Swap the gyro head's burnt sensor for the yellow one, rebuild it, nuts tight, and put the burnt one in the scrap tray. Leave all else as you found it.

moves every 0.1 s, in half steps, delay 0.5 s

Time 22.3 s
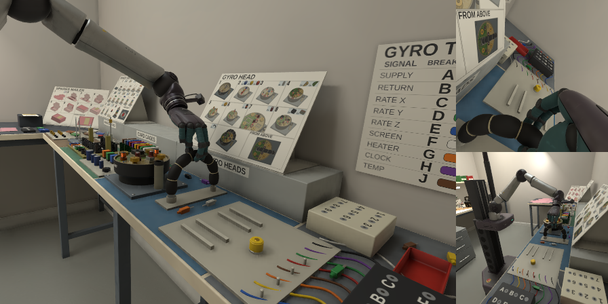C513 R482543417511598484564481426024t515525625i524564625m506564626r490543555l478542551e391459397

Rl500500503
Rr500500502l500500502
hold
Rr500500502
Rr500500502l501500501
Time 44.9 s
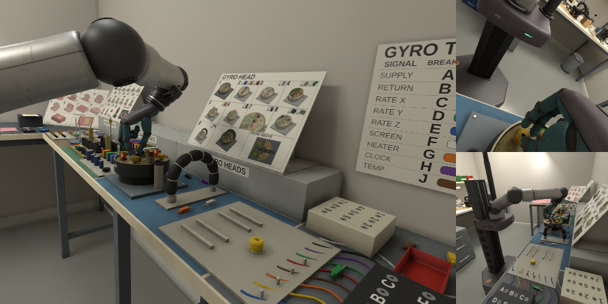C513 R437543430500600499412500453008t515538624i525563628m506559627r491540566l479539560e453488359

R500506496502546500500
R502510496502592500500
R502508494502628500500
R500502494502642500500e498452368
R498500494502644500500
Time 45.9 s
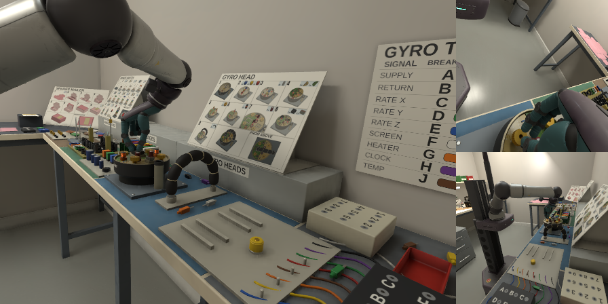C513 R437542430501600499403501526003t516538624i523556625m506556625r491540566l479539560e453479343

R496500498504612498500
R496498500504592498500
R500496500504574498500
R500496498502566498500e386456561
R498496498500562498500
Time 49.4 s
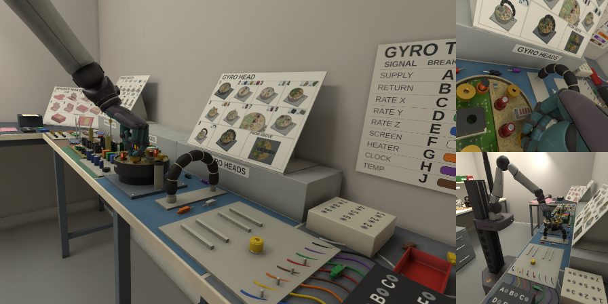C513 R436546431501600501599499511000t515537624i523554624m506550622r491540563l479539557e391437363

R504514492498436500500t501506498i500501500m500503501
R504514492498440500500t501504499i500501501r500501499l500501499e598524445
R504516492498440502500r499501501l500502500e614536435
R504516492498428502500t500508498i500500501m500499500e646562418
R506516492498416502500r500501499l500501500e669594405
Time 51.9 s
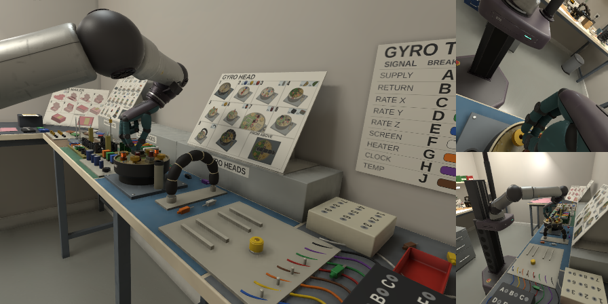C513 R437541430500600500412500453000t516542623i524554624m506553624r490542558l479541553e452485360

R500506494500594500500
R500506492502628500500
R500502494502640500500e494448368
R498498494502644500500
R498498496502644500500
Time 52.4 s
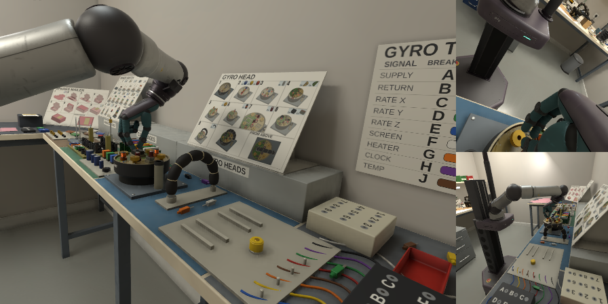C513 R437541430500600500411500455004t515537624i524556625m506556625r490541566l479539559e451484359

R496498496502644500500
R496498498502644500500
R496500498504640500500
R496500498504634500500
R496500498504614500500
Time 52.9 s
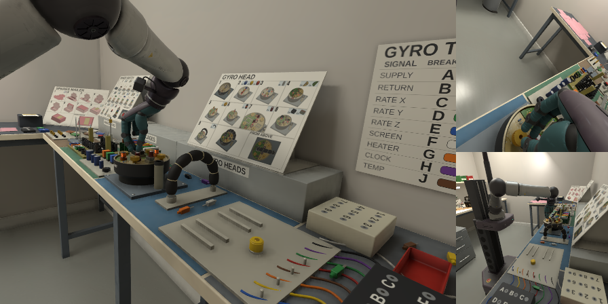C513 R437542429501600499411501546004t515537624i524556625m506556625r490541566l479539559e451475338

R498498498502592498500
R500496498502572498500
R500496498502564498500e390460557
R498496498502560498500e403474551
R498496500500560498500
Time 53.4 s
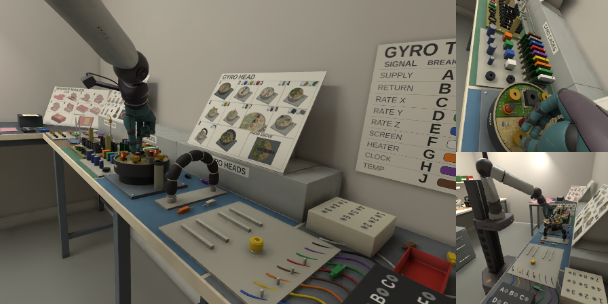C513 R436542429499600499495501600004t515537624i524556625m506556625r490541566l479539559e427448327

R498494500500560498500e429488542
R498494500500560500500
R500496498502560500500
R500496500502564498500
R500496500502580498500
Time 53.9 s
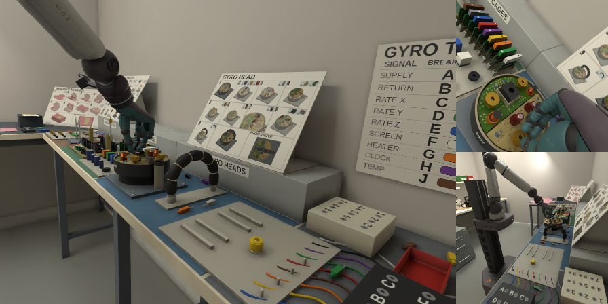C513 R436542429500600500547500588004t515537624i524556625m506556625r490541566l479539559e399434340

R500496502500596498500
R500498502500614500500
R500500502500628500500
R500500500500638500500
R498502500500642500500
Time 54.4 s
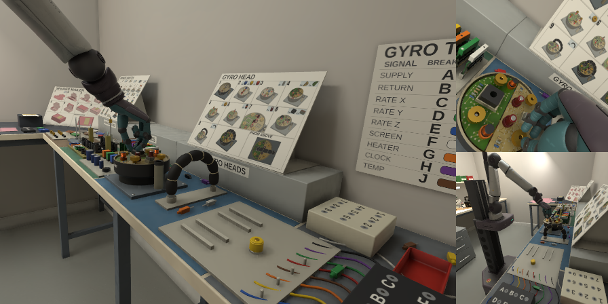C513 R436542429499600500581500558004t515537624i524556625m506556625r490541566l479539559e388433348

R498506500498644502500
R498512500498644502500
R498522498498644504500e547568595
R498530498500642504500e554570580
R500532496500586504500
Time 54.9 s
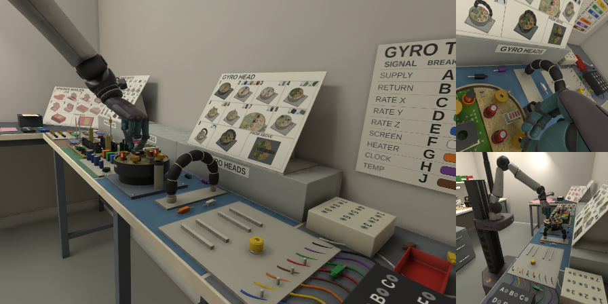C513 R437541430500600501596500473004t515537624i524556625m506556625r490541566l479539559e388437363

R498526496500498504500e516512508
R496516496500420502500e491474470
R494512496500380502500e476456447
R496512498500368502500m501502501e472450435
R496512498498366502500i501502501m501503501e474450423
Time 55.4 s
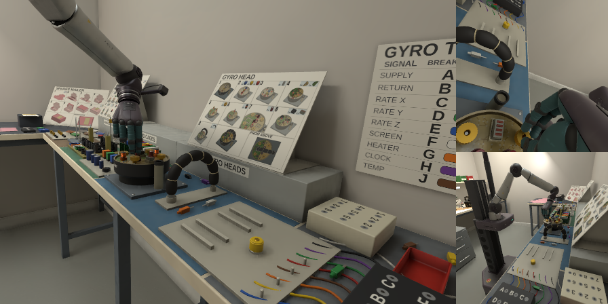C513 R437545431501600500523500403004t515537624i524556625m506556625r490541566l479539559e395449384

R496512498498366502500m501503502
R496512496498366502500i501503502m500504502
R496512496498366502500i501504502
R496512494498366502500i501505502m500505502
R496512492498376502500i502506502
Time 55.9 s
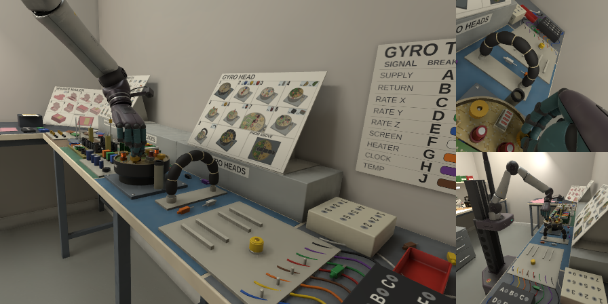C513 R437546430501600501574500433002t515537624i523554624m506554624r490541566l479539559e394445379

R498512492500392502500t501502499i502507502m501505502
R498514492500406502500i502507502
R498514492498418502500t500501500i502507503
R500514494498428500500i501507502m500504502
R500516494498436500500i501508502
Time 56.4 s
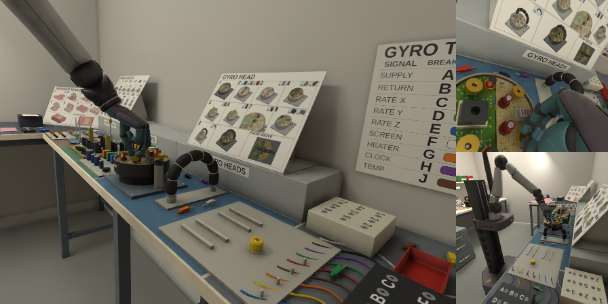C513 R436546430500600500597499526003t515536625i523553624m506555625r490541566l479539559e389436360

R502516494498440502500m500503502
R502516494498442502500m500503502e610530441
R502518494498432504500i502508503e636552426
R502518494498420502500
R502516494498406504500
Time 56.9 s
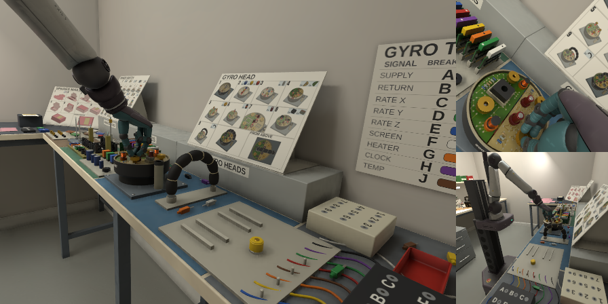C513 R436546430501600500561499579003t515538624i523555625m507557625r490541566l479539559e393434348

R504516494500396502500
R504516494500390502500i503509503
R504516494500382502500i503510503
R504516496498374502500
R502516498498368500500
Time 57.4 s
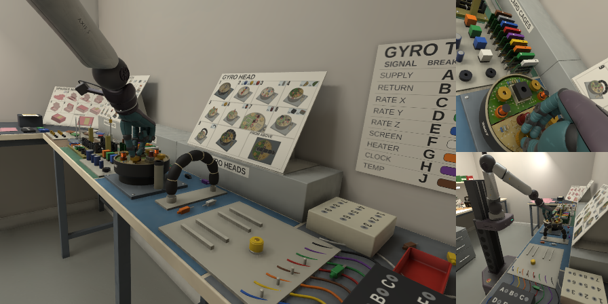C513 R436546430501600500514500599003t515537625i523555625m506556625r490541566l479539559e417441334

R502516498498366500500
R502516498498366500500i502508502
R502516500498366500500m500501501
R502516500500366500500e502552630
R502514500500366500500m500500501e488536624
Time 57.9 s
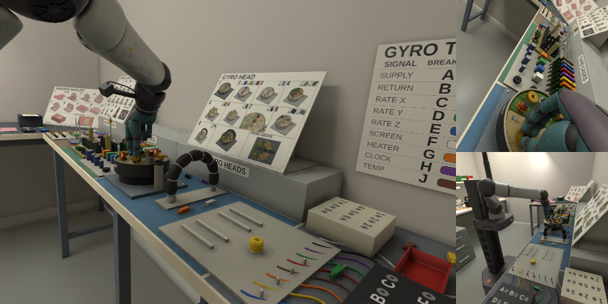C513 R437545430500600500435500576004t515538624i524556626m506558626r490541566l479539559e450474323

R502496498498398500500e475494595
R500470498498440500500e470458555
R500460496i502507501
R498466496502494500500i499497499m500499499
Ri498493498
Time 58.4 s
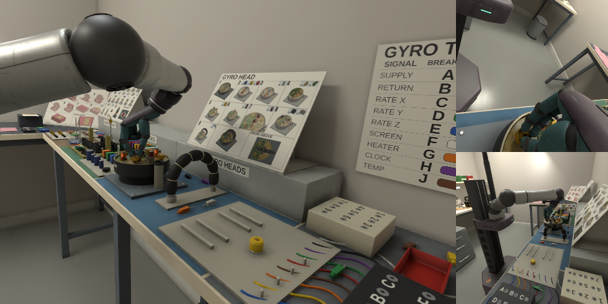C513 R437545430500600501401500486004t515538624i524557626m506558626r490541566l479539559e457491347

R500496500
Ri499496499m500499499
R500498498500502500500
R500502496500532500500
R500504496502574500500
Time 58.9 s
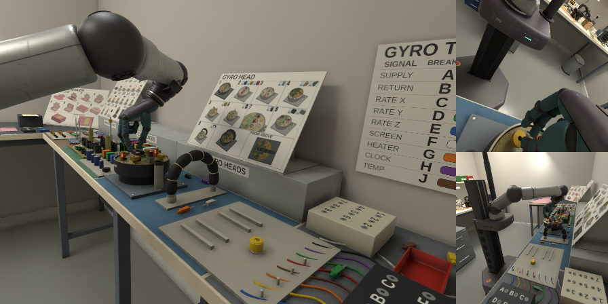C513 R437541430500600500412500452007t515538624i525562627m506557626r490541566l479539559e452486359

R500504494502610500500
R500502494502626500500
R498500494500632500500e490450376
R498500496502632502500
R496498496502632502500
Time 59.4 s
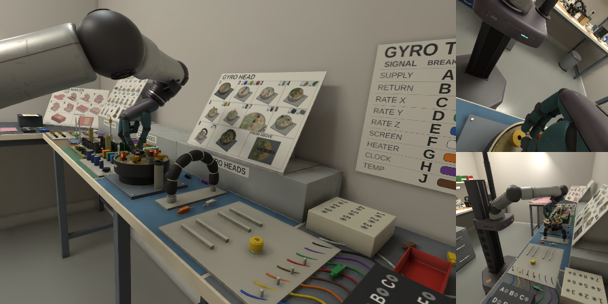C513 R437541430500600500408500461003t515538624i524556626m506556625r490541566l479539559e452486359

R498498496502632500500
R496498498502632500500
R496500498502632500500
R494504498502624500500
R496508498502614498500
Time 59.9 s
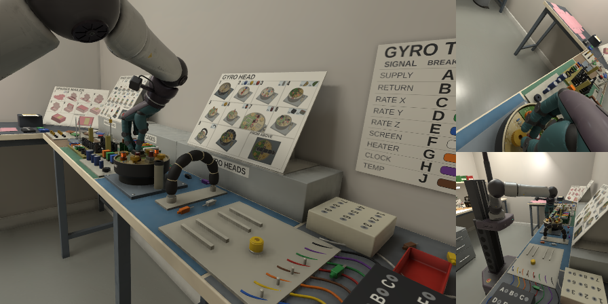C513 R437541430501600499414501551003t515538624i524556625m506556625r490541566l479539559e452476335

R498512498502602498500
R500510500504582498500e358432578
R500508500504564498500e390458567
R498508498502552498500e414476559
R498510498500548498500e424482556
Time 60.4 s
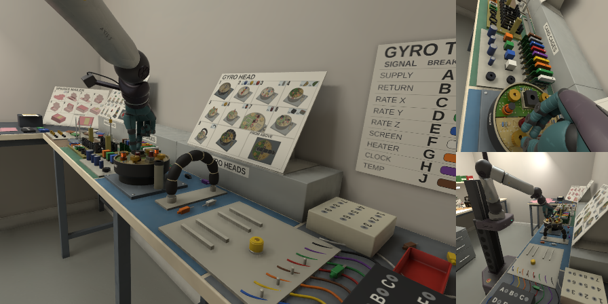C513 R436542429499600499493501600003t515538624i524556625m506556625r490541566l479539559e429450326

R498510498500548498500e430490554
R500508500e453494537
R500508496500502500500e496500510
R500510496500472500500i501502500e542508483
R502512494498454500500e575514462
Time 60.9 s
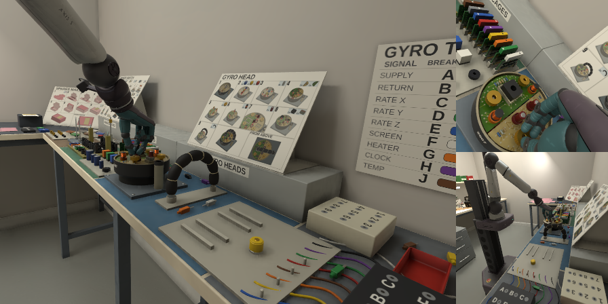C513 R436545429499600500547501588003t515538624i524556625m506556625r490541566l479539559e401435342

R500514494498448500500i501503501e593524451
R500514494498442502500m500501501e612536441
R500516494498428502500i501504502m500502501e644562422
R500514494498414502500e667592411
R502514494500398502500t499501499i501505502e681628411
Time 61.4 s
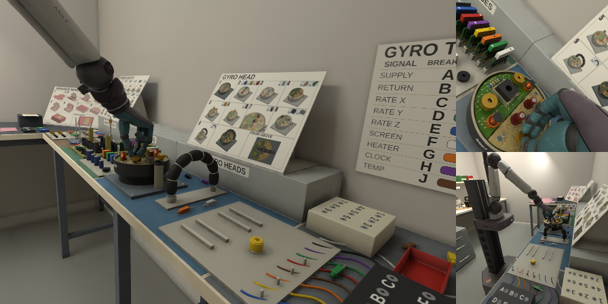C513 R436546430500600501553499585003t515537625i523554624m506555625r490541566l479539559e395434347

R504514494500384502500i501506503m500503502e678656433
R506512494500372502500
R506512494500368502500t500502500i501507503m501503502
R506514496498366502500i502507502
R504514498498366500500i502507502m501503501
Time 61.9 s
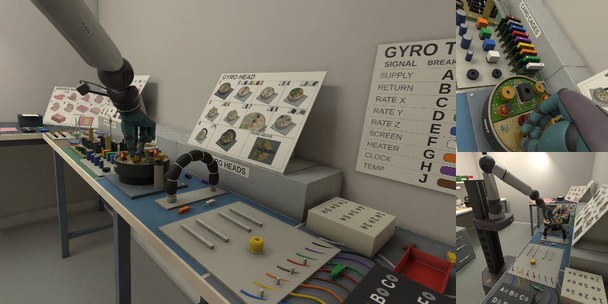C513 R436546430501600500505500600003t515536625i523554624m506555624r490541566l479539559e419442333

R504514498500366500500t500499500
R504514498500366500500t500499500m500502501
R504514498500366500500
R502514500498368500500e494546624
R502498500498396500500e487528594
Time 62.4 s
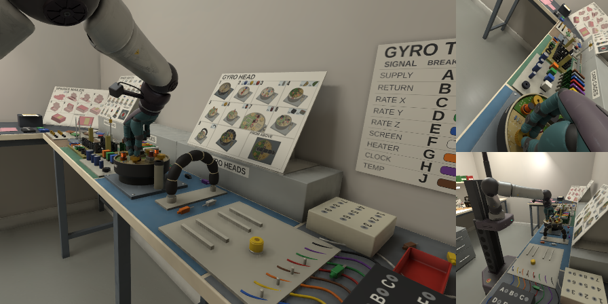C513 R437545430500600500422500563003t515538624i523556626m507556626r490541566l479539559e450474328

R502472498498438500500i502506501
R504460496m499501500e485476520
R500462494502492500500i500500499m499499499
Ri499496499
Ri499495499
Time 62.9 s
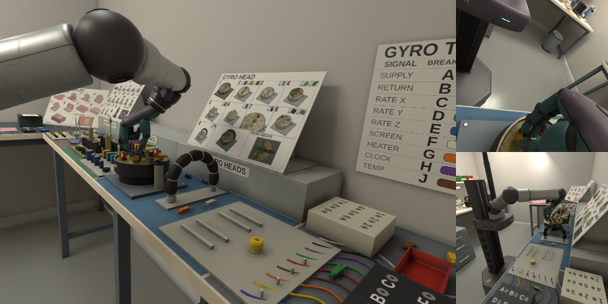C513 R437545430500600500405500469004t515537624i524556626m507557626r490541566l479539559e455488353

Ri499496499m500499500
Rt500498500i499500500m500501500
R498498498500512500500t500487500i500513500m500513500
R498500498500532500500i500513500
R498500498500558500500
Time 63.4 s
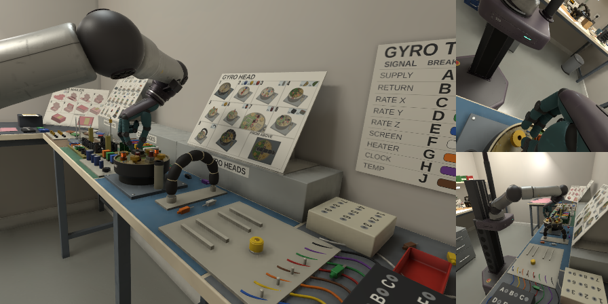C513 R437540430500600500412500453006t515537624i525559626m506557625r490541566l479539559e452486359

R498500496500578500500
R498500496500584500500
R498500496502576500500
R498500498502556500500e502488446
hold
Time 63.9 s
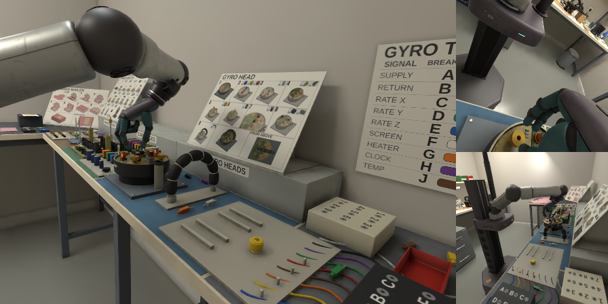C513 R437540430500600500407500462027t515526624i524568625m506568625r490541566l479539559e452485358

hold
hold
hold
R498516496
R496532496
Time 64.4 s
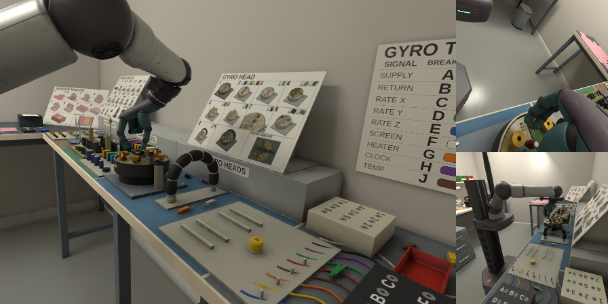C513 R437540430500600500401500515030t515524624i524570625m506570625r490541566l479539559e453480344

R496538496
R498532498
R498526498
R498524498
hold
hold
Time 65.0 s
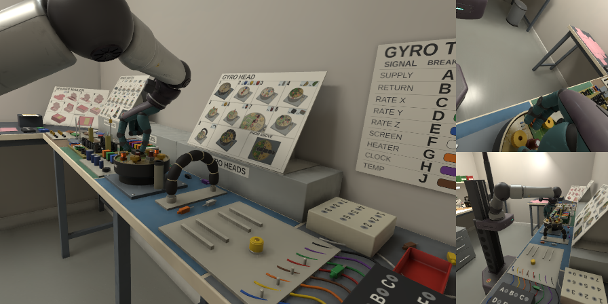C513 R437543430500600500401500517030t515524624i524570625m506570625r490541566l479539559e454481342

hold
Rt500506500i500495500m500495500
hold
Ri500495500m500495500
Rt500499500i500495500m500495500
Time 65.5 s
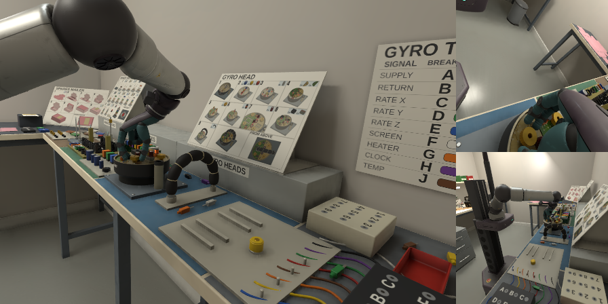C513 R436549430500600500401500517030t515524624i524570625m506570625r490541566l479539559e455484342

Rt500499500i500495500m500495500
Ri500494500m500495500
Rt500502500i500499500m500499500
Rt501509498i499497499m500497498r500500499l500500499
Rt502515496i499495498m500494497r500500497l500500497
